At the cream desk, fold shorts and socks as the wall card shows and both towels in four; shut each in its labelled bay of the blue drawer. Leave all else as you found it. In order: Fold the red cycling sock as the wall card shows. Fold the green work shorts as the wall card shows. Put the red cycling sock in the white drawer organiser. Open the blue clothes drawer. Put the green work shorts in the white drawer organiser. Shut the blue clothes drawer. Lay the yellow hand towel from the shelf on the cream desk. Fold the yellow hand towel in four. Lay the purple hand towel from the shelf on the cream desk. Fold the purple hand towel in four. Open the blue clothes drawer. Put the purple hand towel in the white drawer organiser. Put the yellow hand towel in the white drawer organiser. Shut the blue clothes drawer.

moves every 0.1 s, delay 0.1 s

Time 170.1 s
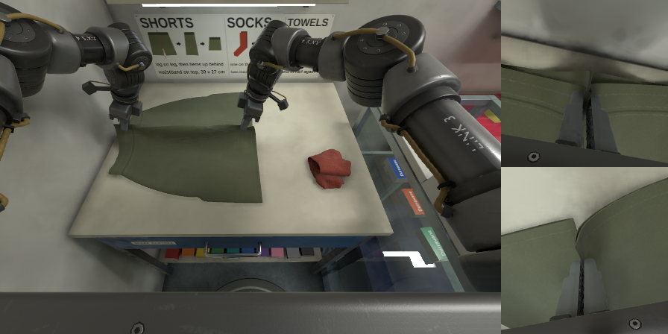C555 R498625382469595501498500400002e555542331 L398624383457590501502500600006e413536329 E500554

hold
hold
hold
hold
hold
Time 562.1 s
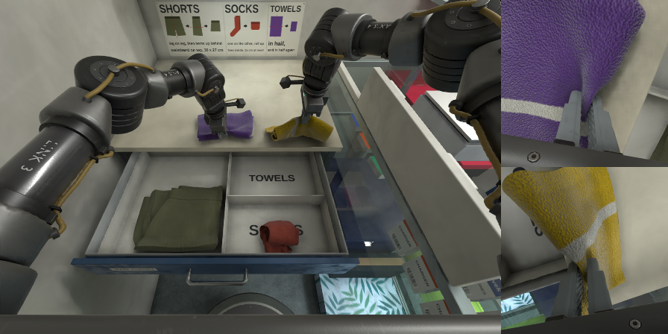C552 R548614391500598518504482598008e579528328 L479639402511596527502526404009e443553332 E500552

R495475488500504500500
R493476487500504500500
R491479484500504501500
R491482483499505501500
R492489486499509502500
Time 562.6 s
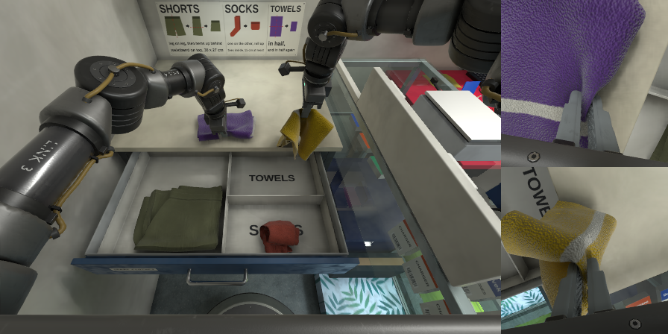C552 R544602383500598518512482598008e582520325 L479639402511596527502527404009e443553333 E500552

R494495491499514502500
R495499493499518503500
R495500493499518503500
R495500493500518503500
R495501494500518503500e498498500
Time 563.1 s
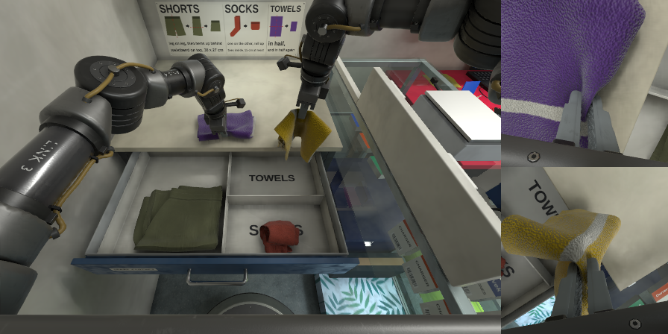C552 R542601379501598517540484590008e583520325 L479639402511596527502526404009e443553332 E500552

R495501494499518503500e497495499
R495501494499518503500e497496499
R495502494499518503500e499500500
R495503494500518503500e498499500
R495502494499518503500e497496499
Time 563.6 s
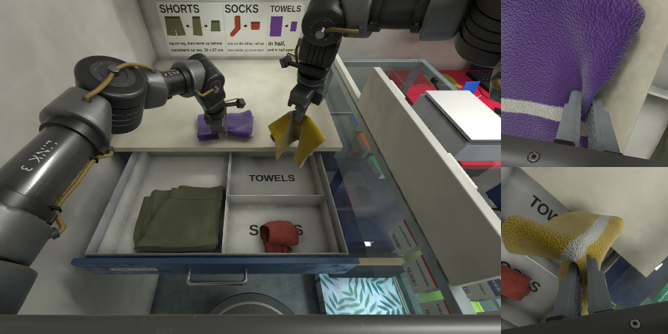C552 R539602376501599516564487576008e582519324 L479639402511596527502527404009e443553332 E500552

R495502494499518502500
R495502493499518502500
R495503494500517503500
R495503494500517503500
R496503494499518503500e499499500
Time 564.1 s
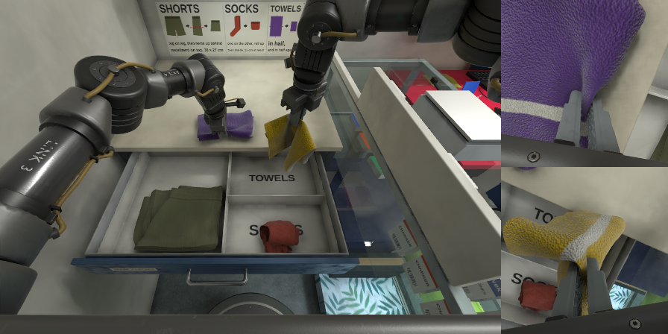C552 R537603373501599515584491554008e582519325 L479639402511596527502527404009e443553333 E500552

R495503494499518503500e496495499
R495502494499518503500
R494502494500518503500
R495503494499518503500
R495503494499517503500
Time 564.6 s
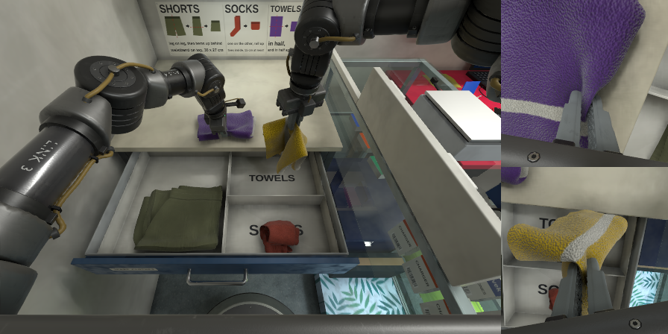C552 R534604370500599514597497523008e581519325 L479639402511596527502527404009e443553333 E500552

R496503494499518502500e498499500
R495502494500518502500e497494498
R495501494500517502500e497496499
R497501496499511502500e500500500
Re501500500
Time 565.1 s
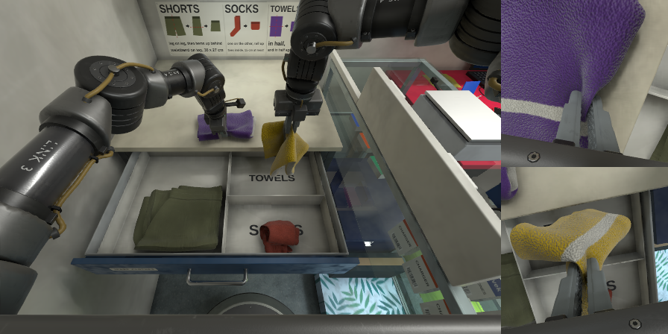C552 R532605367500599513600500499008e580518325 L479639402511596527502527404009e443553333 E500552

hold
hold
hold
hold
hold
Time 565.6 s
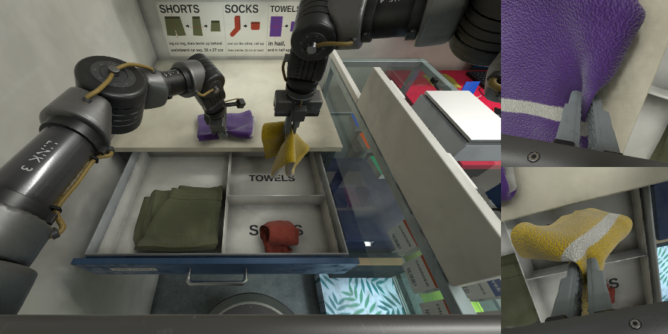C552 R532605367500599513600500499008e580518325 L479639402511596527502527404009e443553332 E500552

hold
hold
hold
hold
hold
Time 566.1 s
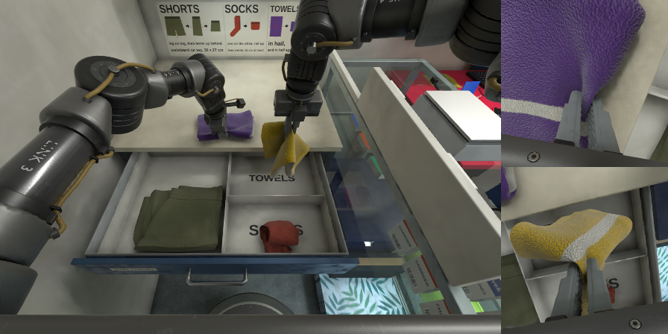C552 R532605367500599513600500499008e580518325 L479639402511596527502527404009e443553332 E500552

hold
hold
hold
hold
hold
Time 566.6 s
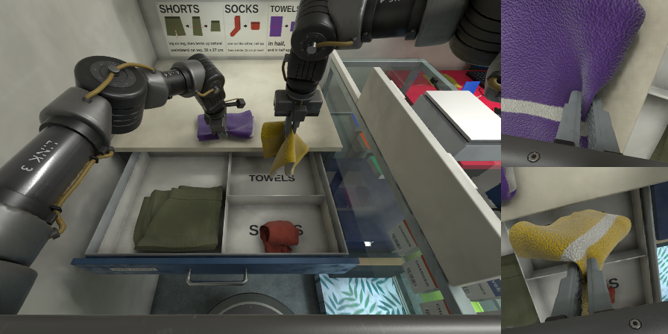C552 R532605367500599513600500499008e580518325 L479639402511596527502527404009e443553332 E500552

hold
hold
hold
hold
hold
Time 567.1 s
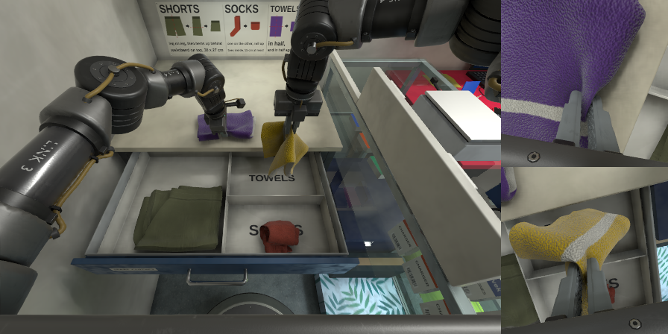C552 R532605367500599513600500499008e580518325 L479639402511596527502527404009e443553332 E500552

hold
hold
hold
hold
hold
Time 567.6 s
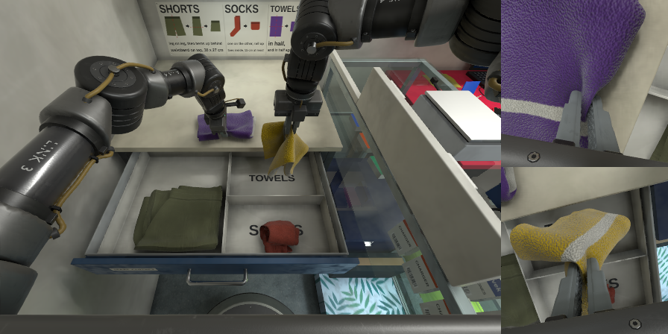C552 R532605367500599513600500499008e580518325 L479639402511596527502527404009e443553332 E500552

hold
hold
hold
hold
hold
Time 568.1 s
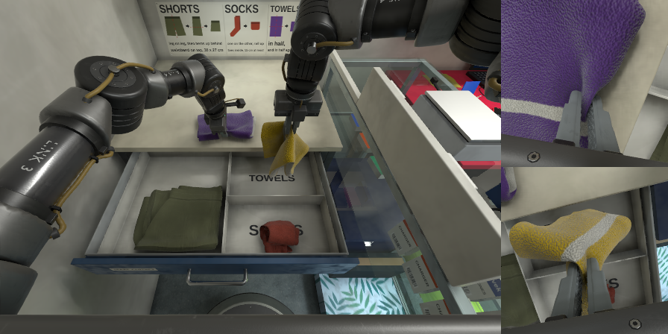C552 R532605367500599513600500499008e580518325 L479639402511596527502527404009e443553332 E500552

hold
hold
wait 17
R498501499502506502500
R497501497504512503500
R497501495506515504500
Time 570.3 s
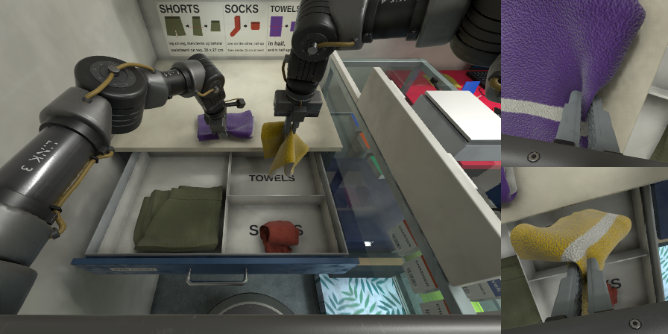C552 R532605366499599515600502492008e582519325 L479639402511596527502526404009e443553332 E500552

R497501495506514504500
R497501496505514504500
R497501496505514505500
R497500496505515505500
R497501495505515504500
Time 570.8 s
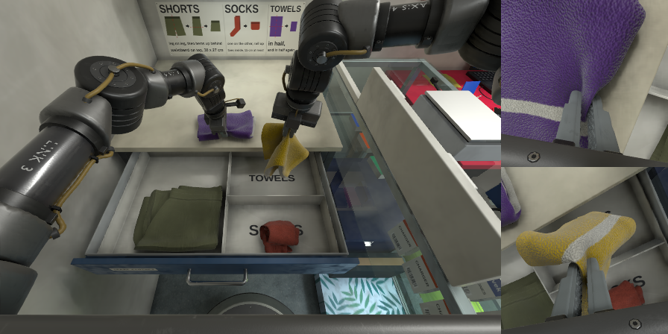C552 R530606364497596526593512466008e586521324 L479639402511596527502527404009e443553333 E500552

R497501496505514504500
R496501496505514504500
R497501496505514504500
R497501495505514504500e496498500
R497502496505514504500e494493499
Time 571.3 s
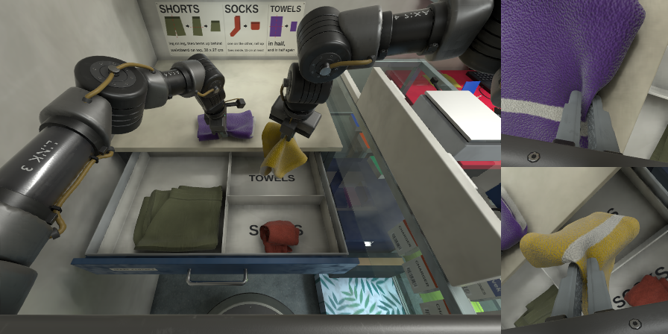C552 R529606361498593536582522447008e586521325 L479639402511596527502526404009e443553332 E500552

R497502496505515504500e490489498
R497502496505515504500e490492499
R497502496505515505500e491497500
R498503496505514506500
R498504495506514508500
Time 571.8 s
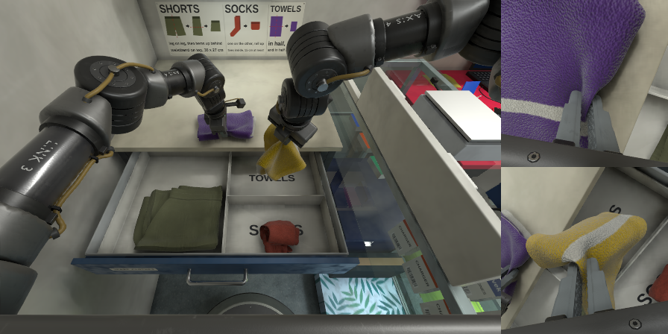C552 R528607359500590543567532433008e582518324 L479639402511596527502527404009e443553333 E500552

R498504495506514509500
R497504496506513509500e495498500
R497504496506513509500e491492499
R498504496506513509500e490494499
R499505496505514509500
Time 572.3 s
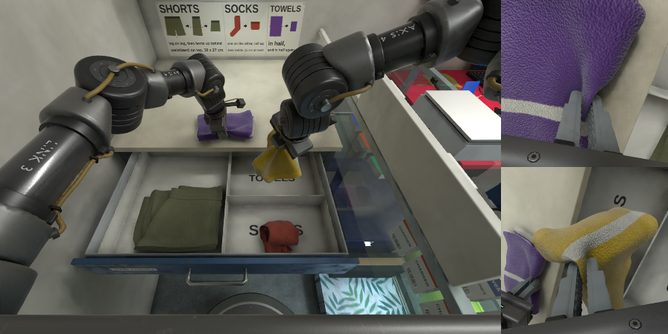C552 R526609357498585553544548424008e579518325 L479639402511596527502526404009e443553333 E500552

R499505496505514509500
R498505496506514509500
R498505497506513509500e482499501
R498505496506513509500e477493499
R499504497506514509500e473493498
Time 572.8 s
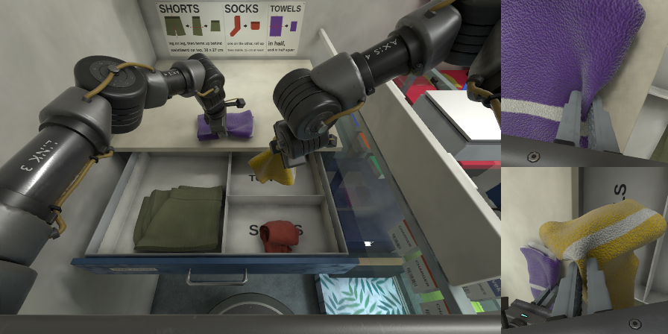C552 R525612354498578562516562423008e572518325 L479639402511596527502526404009e443553332 E500552

R498505496506514509500e472498499
R498505497505513508500e472499499
R499503498504508505500e481498499
hold
R500500500500501501500
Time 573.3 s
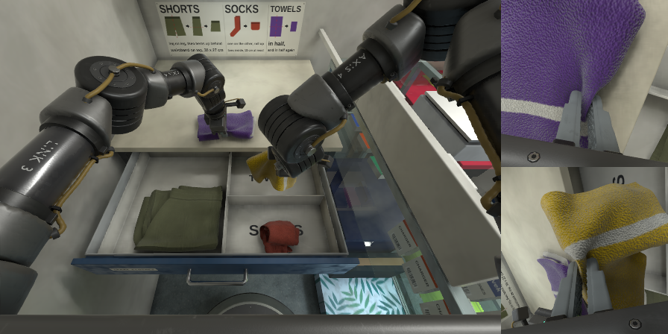C552 R525613353501574567499567426008e561517325 L480639402511596527502527404009e443553333 E500552

hold
hold
hold
hold
hold
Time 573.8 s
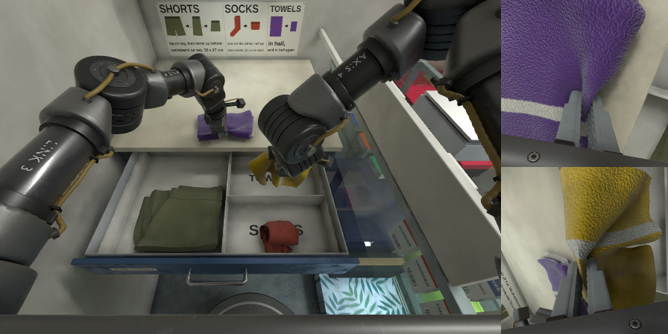C552 R525613353501574567499567426008e561517325 L479639402511596527502527404009e443553333 E500552

hold
hold
hold
hold
hold
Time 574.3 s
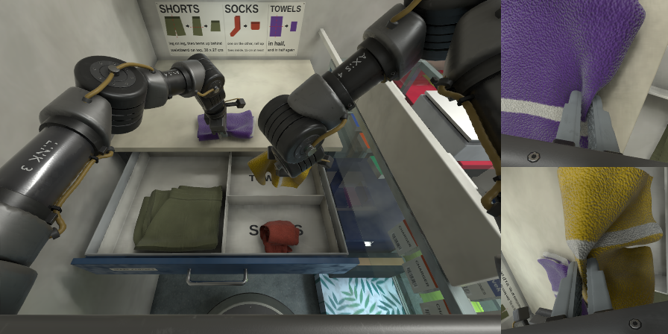C552 R525613353501574567499567426008e561517325 L479639402511596527502527404009e443553333 E500552

hold
hold
hold
hold
hold
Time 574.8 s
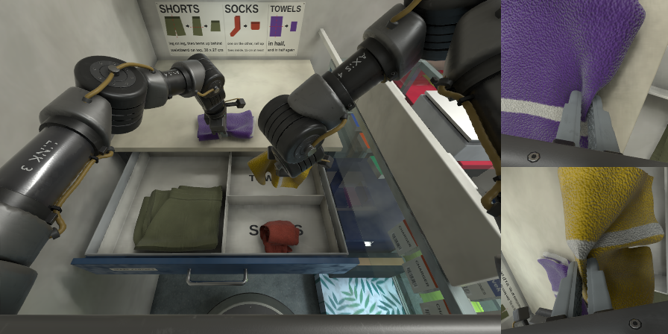C552 R525613353501574567499567426008e561517325 L479639402511596527502527404009e443553333 E500552

hold
hold
hold
hold
hold
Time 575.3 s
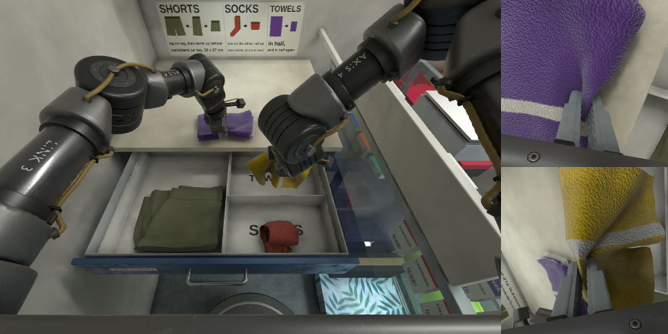C552 R525613353501574567499567426008e561517325 L479639402511596527502527404009e443553333 E500552

hold
hold
hold
hold
hold
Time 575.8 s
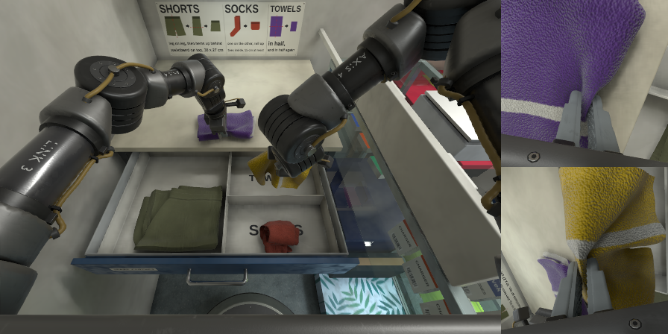C552 R525613353501574567499567426008e561517325 L479639402511596527502527404009e443553333 E500552

hold
hold
hold
hold
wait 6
R500510505
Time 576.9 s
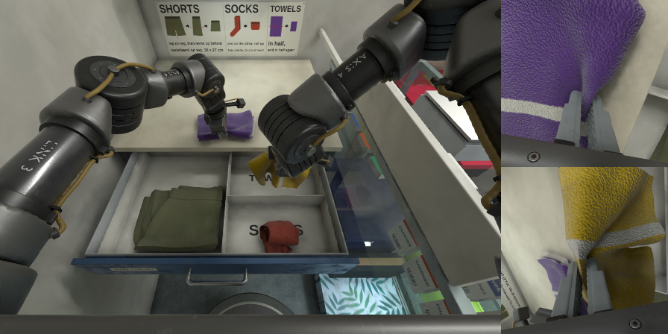C552 R525613353501574567499567426008e561517325 L479639402511596527502527404009e443553333 E500552

R500519510498500500500
R501526514497500500500
R502525514497501500500
R501524513498501501500e508520506
R500523514498500501500e508518505
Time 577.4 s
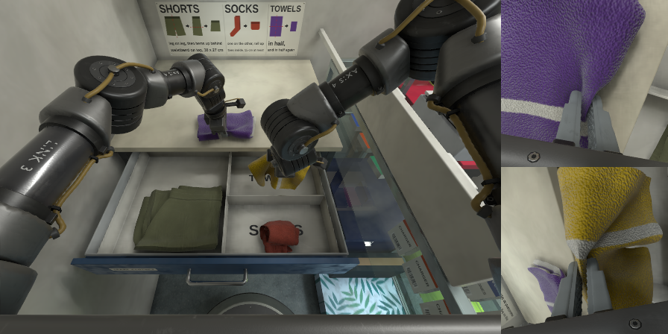C552 R525625359501577564498564423008e565527328 L479639402511596527502526404009e443553333 E500552

R500521517497500500500
R501520518497500500500
R501514518497500501500
R500509517496500501500
R500504517496500501500
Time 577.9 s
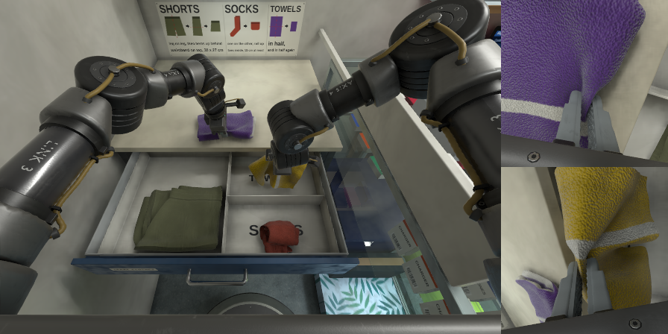C552 R525632367501580560498560420008e570534330 L479639402511596527502526404009e443553332 E500552

R500504517496500500500
R500503517496500500500
R500504517496500500500
R501506516496500500500
R501509513496500500500
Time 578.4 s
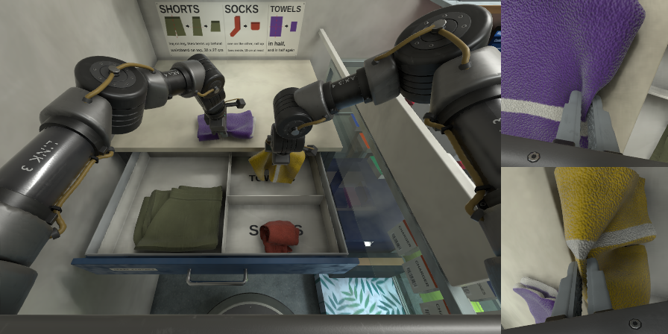C552 R526635376501584555499555416008e572537330 L479639402511596527502527404009e443553333 E500552

R500511506498500501500
R500513499501500501500
R500513495e502515502
R500513492502500500500e502516502
R500513490502500500500e502514501
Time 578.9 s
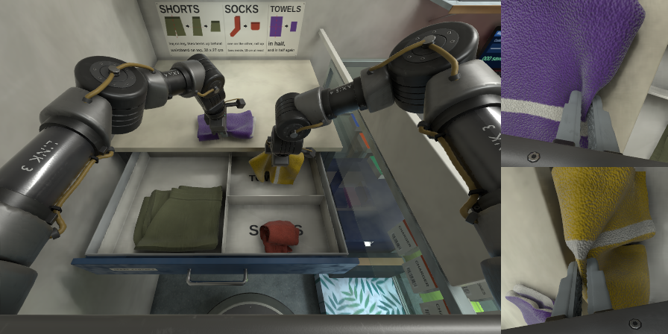C552 R526641375500583556499556417008e573543331 L479639402511596527502526404009e443553332 E500552

R499511488503500500500e499512501
R499509485e496509502
R499506484502500500500
R500505484502500499500
R500505483502500500500
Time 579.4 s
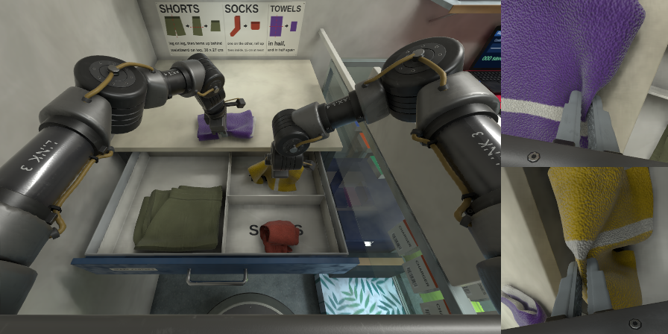C552 R525644368501581559499559419008e572547331 L479639402511596527502526404009e443553333 E500552

R499505483502501500500
R499505483503501500500
R499505482
R500505480
R500505480
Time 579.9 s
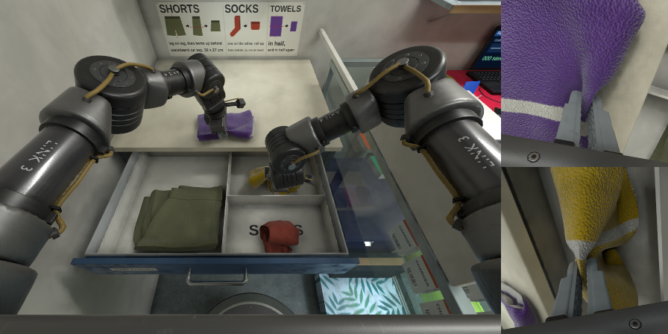C552 R525646359501579562498562421007e568550331 L479639402511596527502526404009e443553333 E500552

R500506479e487504501
R499505479e485504500
R499505479e483503500
R499505480e480502499
R500505481e479501498
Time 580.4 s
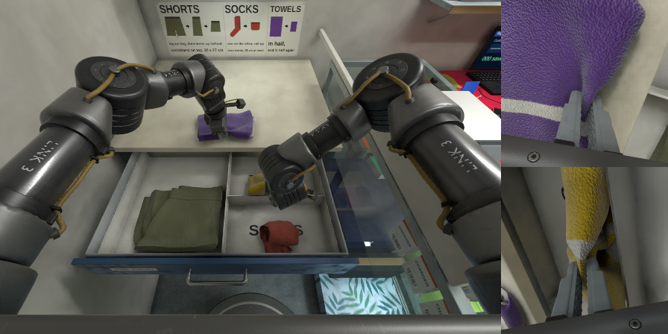C552 R525649348501579562498562421007e561552331 L479639402511596527502526404009e443553333 E500552

R500504487
hold
hold
hold
hold
hold
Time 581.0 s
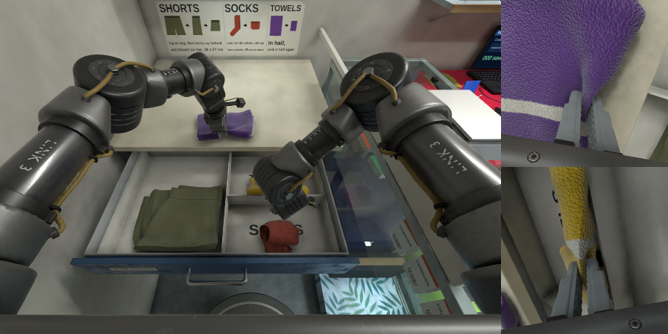C552 R525649345501579561498561421007e558551331 L479638402511596527502526404009e443552333 E500552

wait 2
R500502502499500500500
R501503503497500500500
R501504504496500500500
R500503505495500500500
R499503505495500500500
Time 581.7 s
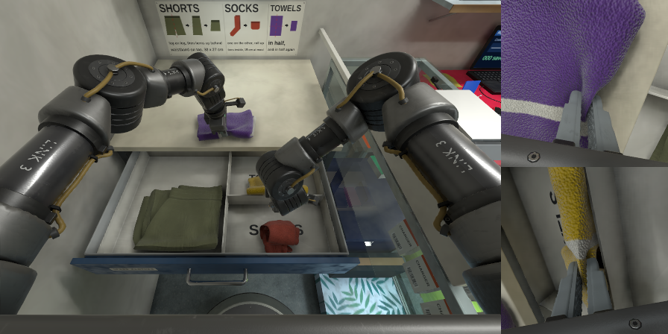C552 R525651346501582558499558418007e562551331 L479638402511596527502526404009e443552333 E500552

R500503505495500500500
R500504505495500500500
R500504505494500501500
R500504505494499501500
R500504505494499500500
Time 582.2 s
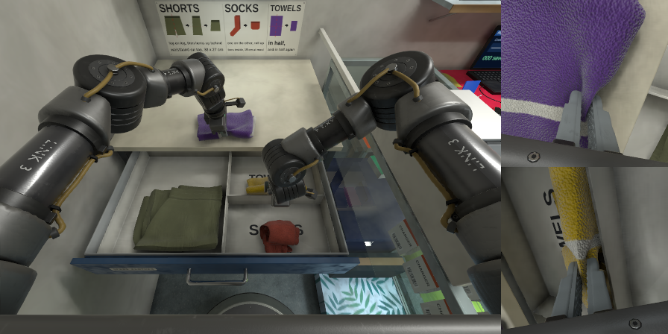C552 R525652349501587550499550413007e568551331 L479638402511596527502527404009e443552333 E500552

R500504504495500500500
R500504504495500500500
R500504504495500500500
R500504505495500500500
R500505504495500500500
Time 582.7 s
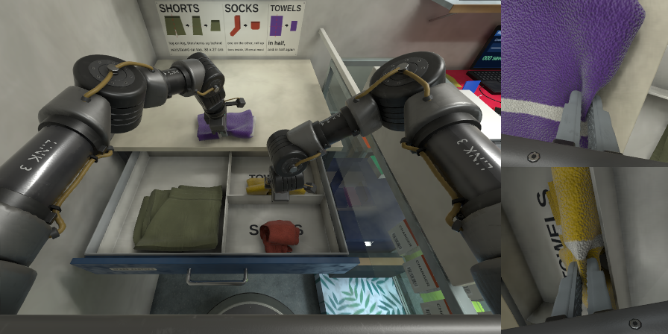C552 R525654351501590543499543410007e570551331 L479638402511596527502527404009e443552333 E500552

R500505504495500500500
R500505504495500500500
R500505504495500501500
R500505504495500501500
R500505503496500500500
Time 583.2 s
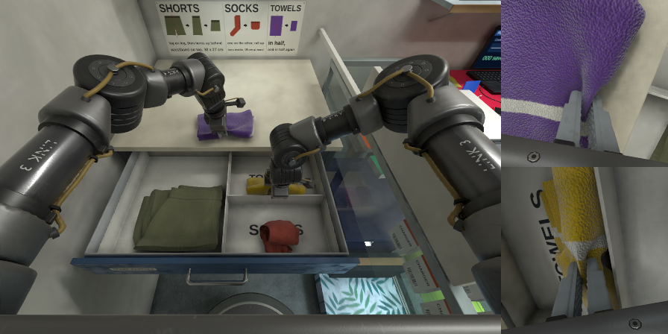C552 R525656353500593536499536407007e573553331 L479638402511596527502527404009e443552333 E500552

R500505503496500500500
R500505503495500500500
R501505504495500500500
R500506503495500500500e497499500
R500506502495500500500e497500500
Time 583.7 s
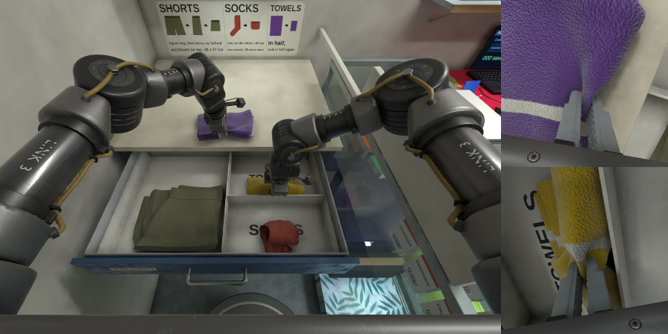C552 R525659354500596529499529404007e573554331 L479638402511596527502526404009e443553333 E500552

R500506502496500500500
R500507502496500500500
R500506503497500500500
R500507502497500500500
R500507501498500500500
